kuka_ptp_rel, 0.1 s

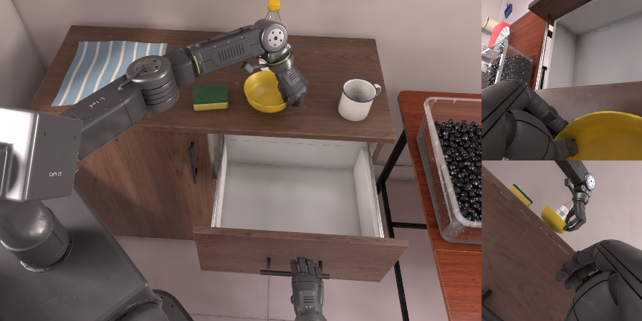R joints 1 77 -41 124 -141 -10 -166, 406 -185 736, 42 48 -77, 50 59 64, 48, tips 13 9 105, 18 70 106, 3 70 106, -11 70 102, -23 72 92. L joints 88 13 -81 29 105 -75 -80, 694 137 844, 21 18 -96, -3 98 17, 0, tips 13 -32 104, 18 -43 106, 5 -42 104, -10 -38 102, -23 -40 92. Torso joints 569. Camera 99 -341 1610, 39 44 -81, 75 -66 1

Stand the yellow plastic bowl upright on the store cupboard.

R: GRIP(48.0)
L: PTP_REL {A1 0.10, A2 0.03, A3 0.03, A4 0.06, A5 -0.01, A6 -0.10, A7 0.08}
L: SET_thumb({thumb_x 0.0, thumb_y 1.0, thumb_z -0.6})
L: SET_ring({ring_x 0.2, ring_y -1.3, ring_z -0.6})
L: SET_little({little_x 0.0, little_y -1.0, little_z 0.0})
